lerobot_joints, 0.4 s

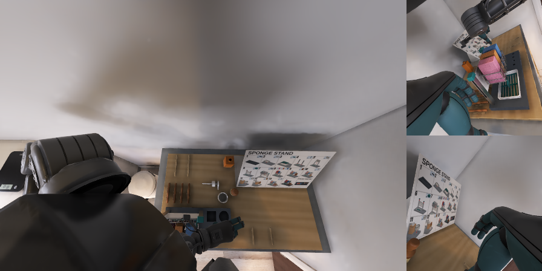R joints -35 23 -59 127 -86 -89 85, 211 -118 211, 41 -28 -87, 79 -36 49, 68, tips 15 5 124, 23 88 125, 6 89 126, -10 41 66. L joints -43 45 -106 117 -97 -99 101, -164 117 230, 14 1 -99, -98 14 -14, 52, tips 15 -13 125, 23 -81 126, 7 -80 125, -10 -40 66. Torso joints 708. Base. Camera 197 45 887, 25 30 -92, 77 -64 0
{"right_j1.pos": -35.3, "right_j2.pos": 22.9, "right_j3.pos": -59.2, "right_j4.pos": 127.1, "right_j5.pos": -86.0, "right_j6.pos": -88.6, "right_j7.pos": 84.7, "right_grip.pos": 71, "right_thumb_x.pos": 15.0, "right_thumb_y.pos": 4.9, "right_thumb_z.pos": 124.4, "right_index_x.pos": 23.4, "right_index_y.pos": 88.0, "right_index_z.pos": 125.4, "right_middle_x.pos": 6.3, "right_middle_y.pos": 88.7, "right_middle_z.pos": 125.7, "right_ring_x.pos": -10.1, "right_ring_y.pos": 40.6, "right_ring_z.pos": 66.2, "left_j1.pos": -43.1, "left_j2.pos": 45.4, "left_j3.pos": -105.9, "left_j4.pos": 116.7, "left_j5.pos": -96.8, "left_j6.pos": -99.4, "left_j7.pos": 101.2, "left_grip.pos": 54, "left_thumb_x.pos": 14.8, "left_thumb_y.pos": -13.4, "left_thumb_z.pos": 124.6, "left_index_x.pos": 23.4, "left_index_y.pos": -80.5, "left_index_z.pos": 125.6, "left_middle_x.pos": 6.6, "left_middle_y.pos": -80.3, "left_middle_z.pos": 125.0, "left_ring_x.pos": -9.8, "left_ring_y.pos": -40.2, "left_ring_z.pos": 66.0, "t1.pos": 707.5, "forward.pos": 0.0, "left.pos": 0.0, "turn_left.pos": 0.0}

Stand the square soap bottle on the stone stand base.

{"right_j1.pos": -35.3, "right_j2.pos": 22.9, "right_j3.pos": -59.2, "right_j4.pos": 127.2, "right_j5.pos": -86.0, "right_j6.pos": -88.6, "right_j7.pos": 84.7, "right_grip.pos": 72, "right_thumb_x.pos": 14.7, "right_thumb_y.pos": 5.3, "right_thumb_z.pos": 124.7, "right_index_x.pos": 23.5, "right_index_y.pos": 88.4, "right_index_z.pos": 125.5, "right_middle_x.pos": 6.3, "right_middle_y.pos": 89.1, "right_middle_z.pos": 125.7, "right_ring_x.pos": -10.0, "right_ring_y.pos": 40.6, "right_ring_z.pos": 66.3, "left_j1.pos": -43.1, "left_j2.pos": 45.4, "left_j3.pos": -105.9, "left_j4.pos": 116.7, "left_j5.pos": -96.8, "left_j6.pos": -99.4, "left_j7.pos": 101.2, "left_grip.pos": 54, "left_thumb_x.pos": 14.8, "left_thumb_y.pos": -13.4, "left_thumb_z.pos": 124.5, "left_index_x.pos": 23.4, "left_index_y.pos": -80.5, "left_index_z.pos": 125.6, "left_middle_x.pos": 6.5, "left_middle_y.pos": -79.6, "left_middle_z.pos": 124.7, "left_ring_x.pos": -9.8, "left_ring_y.pos": -40.2, "left_ring_z.pos": 65.8, "t1.pos": 707.5, "forward.pos": 24.7, "left.pos": -21.1, "turn_left.pos": 11.1}
